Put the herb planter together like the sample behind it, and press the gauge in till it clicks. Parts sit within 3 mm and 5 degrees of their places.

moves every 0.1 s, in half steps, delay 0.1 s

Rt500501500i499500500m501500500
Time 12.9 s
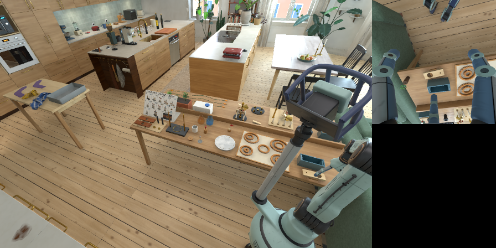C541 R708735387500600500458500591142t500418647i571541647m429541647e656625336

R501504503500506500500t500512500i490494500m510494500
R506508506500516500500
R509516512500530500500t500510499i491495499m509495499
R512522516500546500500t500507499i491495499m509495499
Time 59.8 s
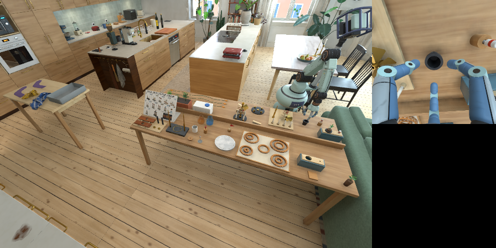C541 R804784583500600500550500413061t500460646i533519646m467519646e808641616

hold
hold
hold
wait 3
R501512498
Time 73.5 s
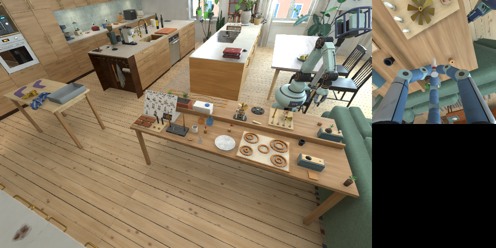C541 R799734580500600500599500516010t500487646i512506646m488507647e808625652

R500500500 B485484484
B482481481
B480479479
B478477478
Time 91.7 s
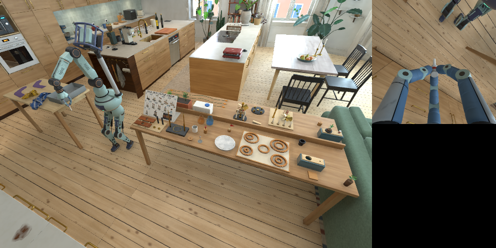C541 R181734607500600500597500478010t500487646i512507646m489507646e216625671

B543500500
B538500500
B534500500
B529500500
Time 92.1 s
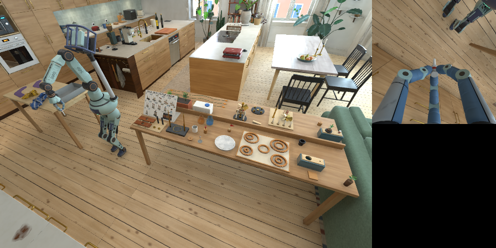C541 R173735589500600500597500478010t500487646i512507646m489507646e208625653

B524500500
B519500500
B513500500
B507500500
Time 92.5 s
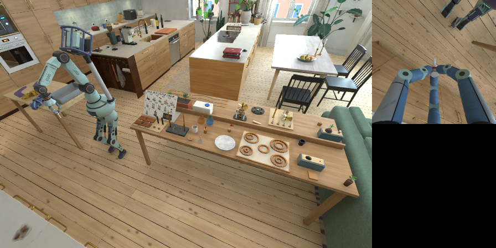C541 R169735578500600500597500478010t500487646i512507646m489507646e204625643

B503500501
B504500504
B508500509
B514500514
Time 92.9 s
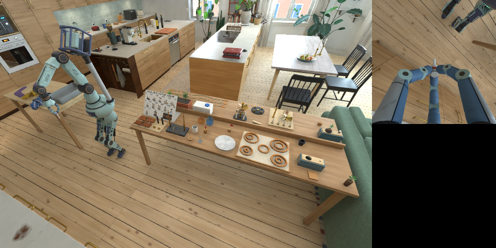C541 R169734576500600499598500479010t500487646i512507646m489507646e203625640

B520500519
B526501525
B530501530
Rm510493494 B535501535
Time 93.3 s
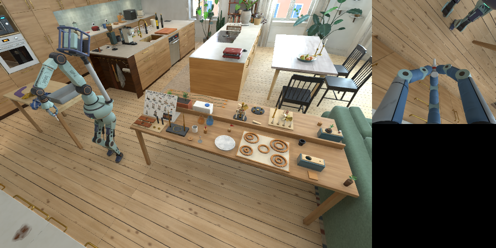C541 R170734567500600500599500484010t500487646i512507646m489507646e201625633

B539501539
B544502544
B548502548
B551502551
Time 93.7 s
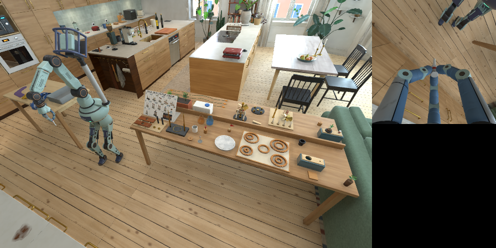C541 R176734543500600500600500497010t500487646i512507646m489507646e198625611

B555503555
B560503560
B562504562
B565504565
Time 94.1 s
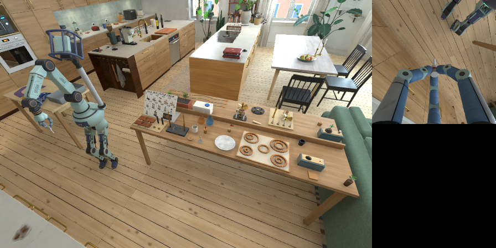C541 R189734516500600500599500515010t500487646i512507646m489507646e198625585

B567504567
B569504569
B571505571
B572505573
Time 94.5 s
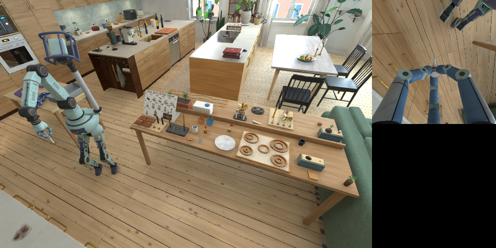C541 R206734489500600500595500532010t500487646i512507646m489507646e203625562

B572505572
B573505574
B574505575
B573505573
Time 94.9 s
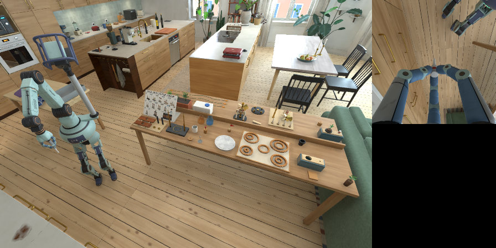C541 R235734462500600500585500553010t500487646i512507646m489507646e215625532

B574505574
B572505572
B570505570
B569505569
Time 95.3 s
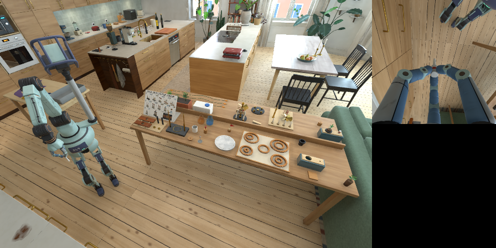C541 R269735441500600500571500570010t500487646i512507646m489507646e233625505

B567504568
B565504565
B562503563
B558503559
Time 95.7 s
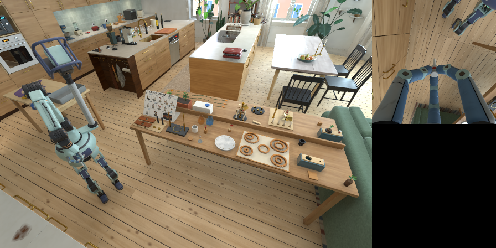C541 R307735428500600500553500585010t500487646i512507646m489507646e261625481

B555503556
Ri491496496m511493494 B552503552
B548502547
B543501543
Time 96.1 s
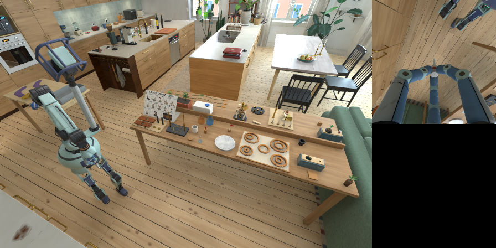C541 R337735425500600500538500592010t500487646i512507646m489507646e281625469

B539501540
B535501536
B531501530
B525501524
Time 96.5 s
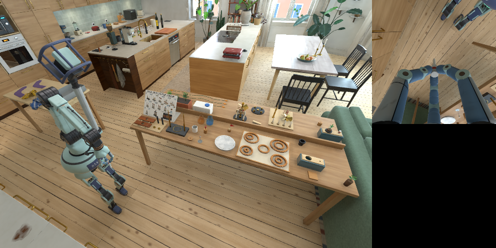C541 R357735425500600500527500596010t500487646i512507646m489507646e296625463

B520501520
B515500515
B509500510
B504500505
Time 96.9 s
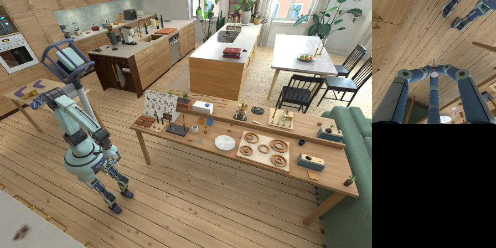C541 R366735426500600500522500597010t500487646i512507646m489507646e302625461

B503500501
B505500499
B510500499
B516500500
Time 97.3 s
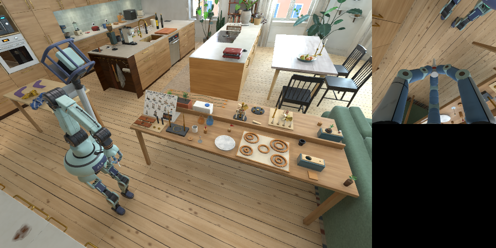C541 R369734426501600500522500598010t500487646i512507646m489507646e305625460

B521500500
B526500500
B530500500
B534500500
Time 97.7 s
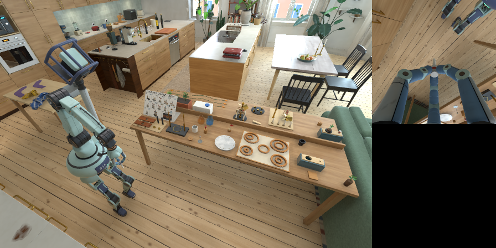C541 R378734422501600500522500598010t500487646i512507646m489507646e315625456

B538500500
B542500500
B546500500
B549500500
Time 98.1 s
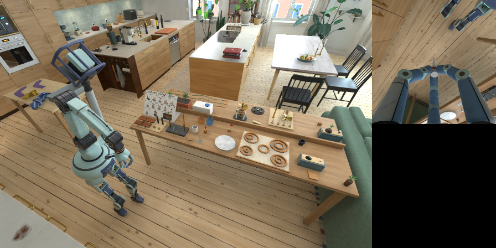C541 R391734417501600500522500598010t500487646i512507646m489507646e327625451

B553500500
B557500500
B560500499
B563500499
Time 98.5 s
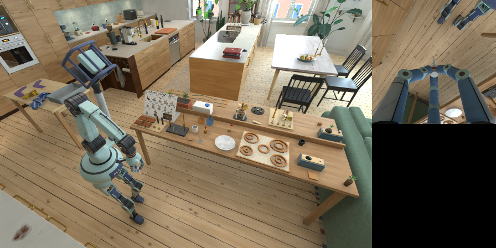C541 R416734407501600500522500598010t500487646i512507646m489507646e354625440

B565500500
B567500500
B568500500
B570500500
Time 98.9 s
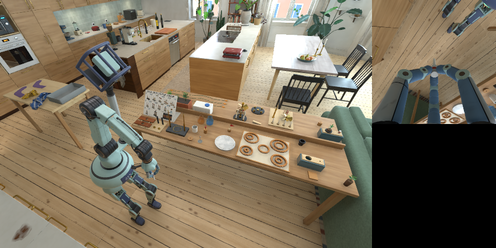C541 R439734397500600500522500598010t500487646i512507646m489507646e374625431

B571500499
B574500499
B573500500
B575500500
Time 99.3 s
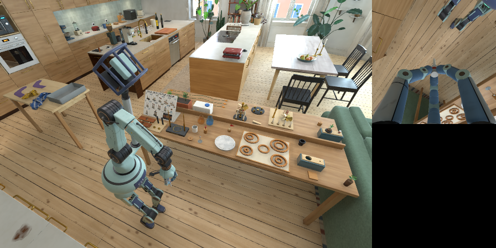C541 R468735384500600500522500598010t500487646i512507646m489507646e403625419

B574500500
B575500499
B574500499
B572500500
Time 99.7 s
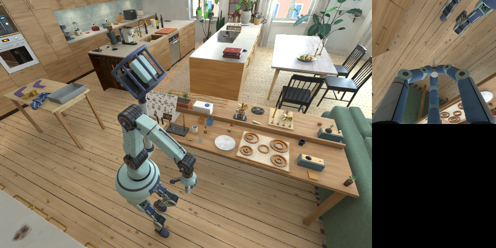C541 R502734370500600500522500598010t500487646i512507646m489507646e441625403

B571500500
B569499500
B569500500
B568500500
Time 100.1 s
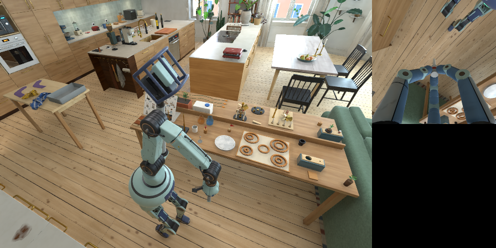C541 R530734358500600500522500598010t500487646i512507646m489507646e469625391

B566500499
B562500499
B559500500
B555500500
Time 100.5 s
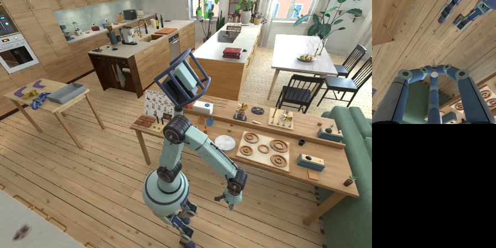C541 R554735348500600500522500597010t500487646i512507646m489507646e489625383

B553500500
B549500500
B545500500
B541500499
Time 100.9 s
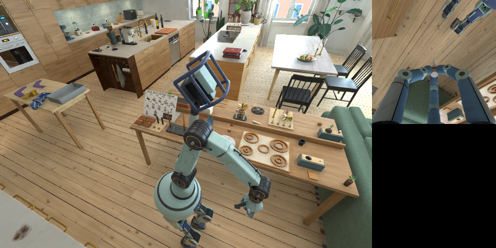C541 R576735339500600500522500597010t500487646i512507646m489507646e511625374

B537500499
B532500500
B529500500
B525500500
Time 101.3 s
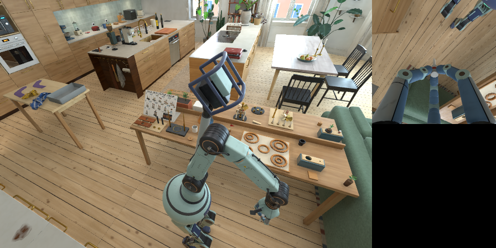C541 R592735332500600500522500597010t500487646i512507646m489507646e529625366

B520500500
B515500500
B510500500
hold
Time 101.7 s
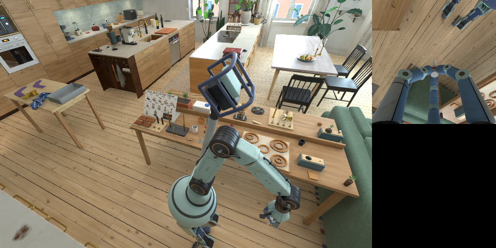C541 R599735329500600500522500597010t500487646i512507646m489507646e534625364

hold
hold
hold
hold
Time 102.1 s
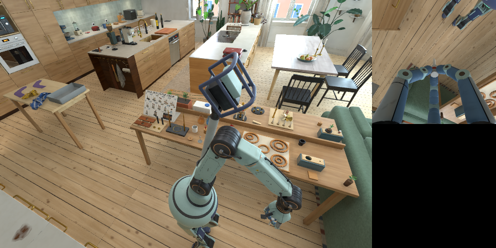C541 R600734328500600500522500597010t500487646i512507646m489507646e535625363

hold
hold
hold
B502500502
B507500507
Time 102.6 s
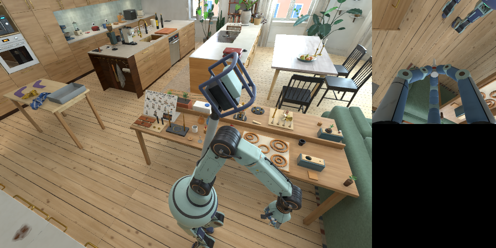C541 R600734328500600500522500597010t500487646i512507646m489507646e535625363

B514501514
B521501521
B529501529
B536502536
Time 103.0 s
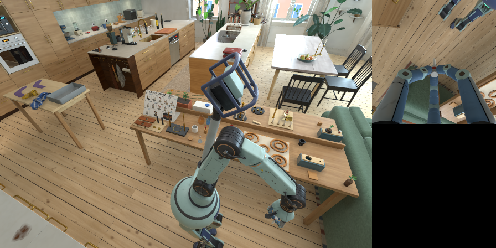C541 R608734330501600500518500598010t500487646i512507646m489507646e544625361

B542503543
B547503548
B553504554
B558504558
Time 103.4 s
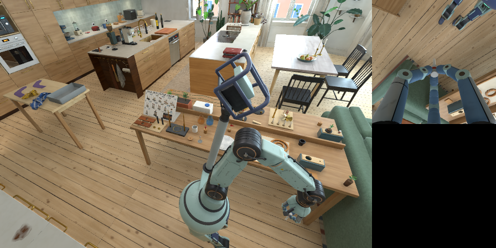C541 R631734336500600500504500600010t500487646i512507646m489507646e565625359

B561505562
B564505565
B568506569
B570506572
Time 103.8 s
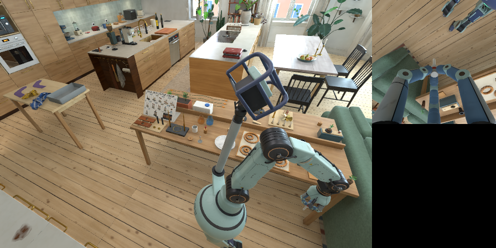C541 R662734351500600500485500599010t500487646i512507646m489507646e594625360

B570506571
B572507573
B571507572
B570507572
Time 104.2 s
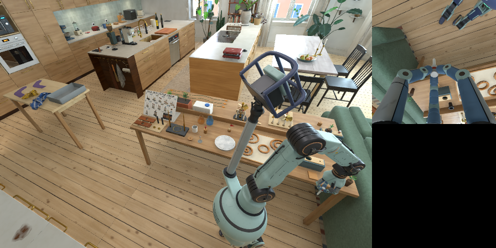C541 R690734370500600500466500594010t500487646i512507646m489507646e616625365

B568506570
B565505566
B561505562
Ri490496495m511494494 B556504557
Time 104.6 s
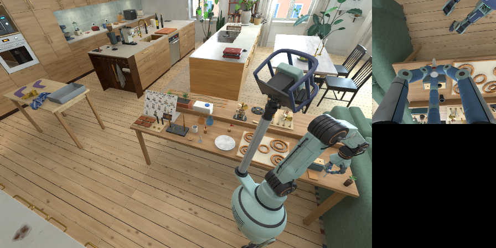C541 R718735402500600500445500583010t500487646i512507646m489507646e650625381

B552504554
B546503548
B541503541
B535502536
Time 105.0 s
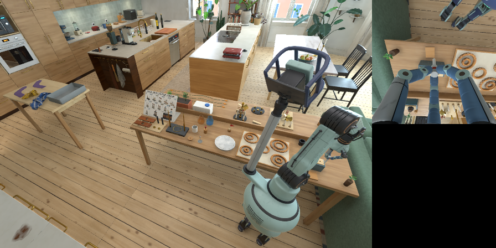C541 R731735426500600500432500574010t500488646i512507646m489507646e667625394

B528501529
B522501522
B514500514
B506500506
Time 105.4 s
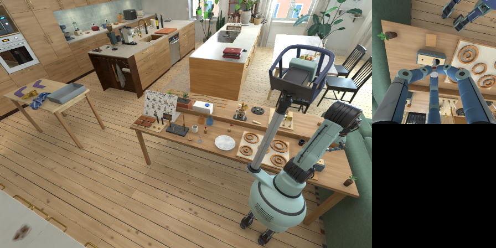C541 R737735438500600500427500568010t500488646i512507646m489507646e674625400

hold
hold
hold
hold
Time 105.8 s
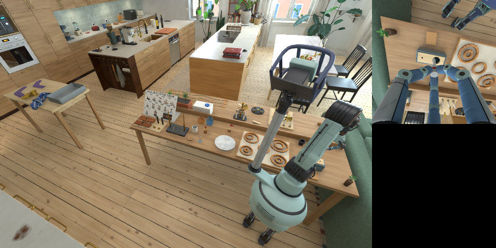C541 R737734440500600500426500567010t500488646i512507646m489507646e675625401

R510512503
R520528509
R533546515
R545560519
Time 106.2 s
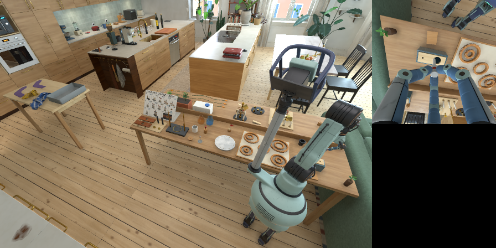C541 R739737441500600500426500567010t500488646i512507646m489507646e678626403

R554572522
R559578525
R554576522
R543568518
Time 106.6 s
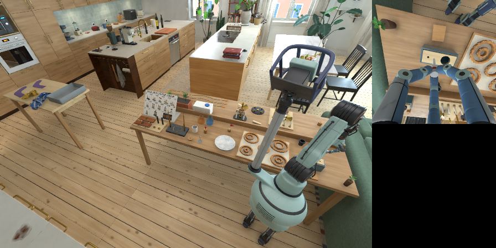C541 R752754447499600500426499567010t500488646i512507646m489507646e698636414

R526550511
R511536504
R502518501
hold
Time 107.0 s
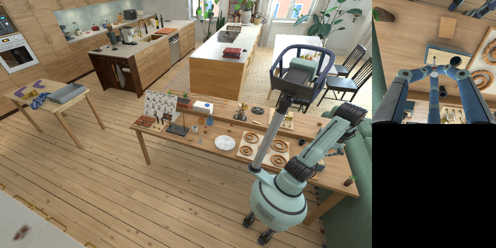C541 R757764449500600500426500567010t500488646i512507646m489507646e704641418

hold
hold
hold
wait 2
R501510503
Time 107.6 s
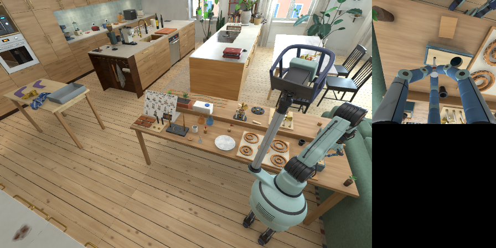C541 R757765449500600500426500567010t500488646i512507646m489507646e703641417

R500522507
R500526507
R500524504
R501522503
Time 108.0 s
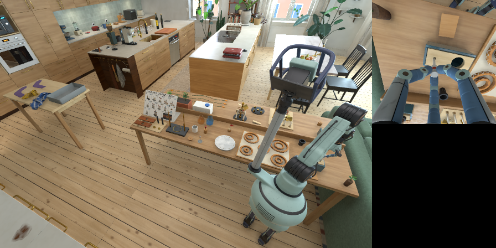C541 R757769450500600500426500567010t500488646i512507646m489507646e705642419

R500518500
R500510500
hold
R500500500
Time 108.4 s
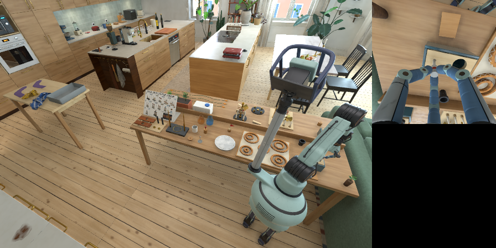C541 R757772450500600500426500567010t500488646i512507646m489507646e707644420

hold
R500502500
R500512500
R500522500m511492494
R500530500
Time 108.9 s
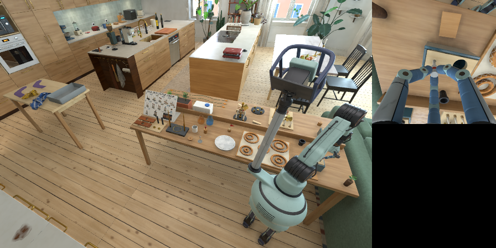C541 R757775450500600500426500567010t500488646i512507646m489507646e709646421

R500534500
R500530500
R500520500
R500510500
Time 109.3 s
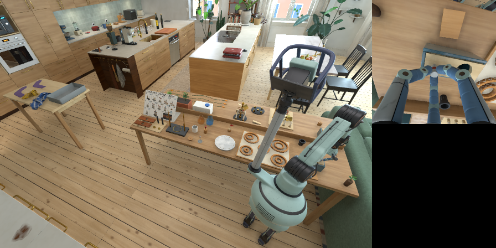C541 R757780450500600500426500567010t500488646i512507646m488507646e711648423

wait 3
Rt500504498i495497498m506496497
Rt500500499i499500500m501500500
Rt500498500i502501500m498501500
Rt500496500i504502500m496502500
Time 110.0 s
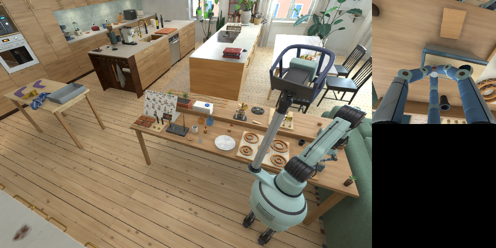C541 R757781450500600500426500567012t500487646i512507646m488507647e712649423

Rt500489500i509505499m491505499
Ri508505500
hold
hold
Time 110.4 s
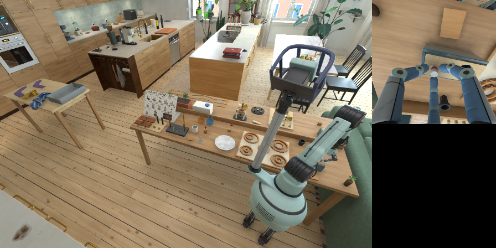C541 R757781450500600500426500567031t500476646i520512646m480511646e712649423

hold
hold
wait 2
R500484500
R500466500t500493500i506503500m494504500
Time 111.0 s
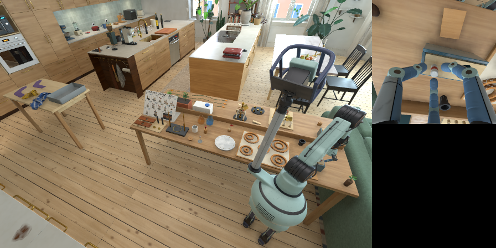C541 R757780450500600500426500567034t500475646i522513646m478512646e711648423

R501460503t500484500i514508500m486508500
R500466507500498500500
R501484526500492500500t500491500
R500502544499486502500
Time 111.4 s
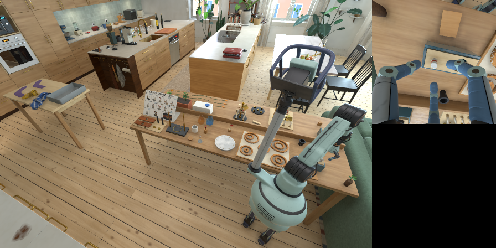C541 R757773451500600501425500567062t500461646i533520646m466519646e708645421

R500514567499478502500
R503518587500472500500
R503522599501468498500
R502522605501468498500
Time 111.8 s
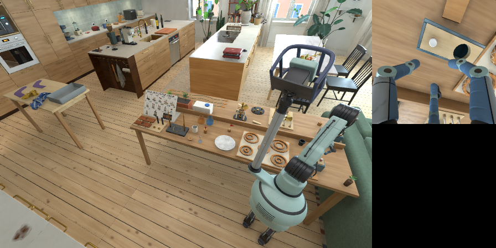C541 R757777470500600500413500549066t500459646i536521646m464520646e710652431

R501522607500466500500
R502524605500466500500
R503524606503466499500
R502522605503468499500
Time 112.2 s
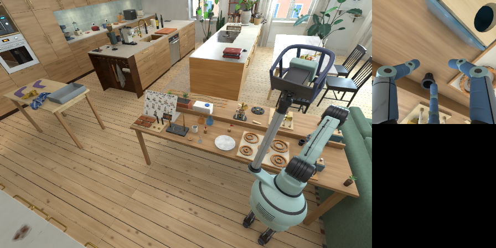C541 R757782493500600499403500525066t500459646i536521646m464520646e712664444

R501520593502470501500
R500516579500474500500
R502512557501482498500
R501508538503490499500
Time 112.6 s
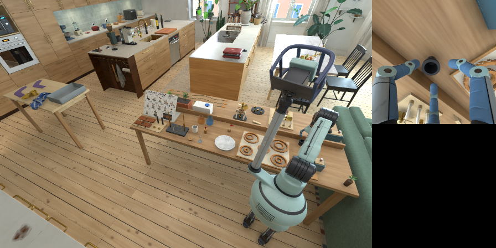C541 R757785509500600499400500508066t500459646i536521646m464520646e712675452

R502504517503494499500
hold
hold
R498500499
